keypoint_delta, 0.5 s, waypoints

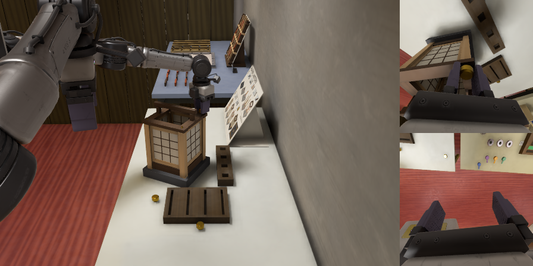R -207 264 613, 0 100 0, 24 0 -97, 94. L -1 587 1374, 0 100 0, 66 0 -75, 25. Base. Camera 854, -1 45 89, 100 2 0

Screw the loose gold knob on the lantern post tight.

R500500499499500500499500500 L499505499496500513502500486 B500500500
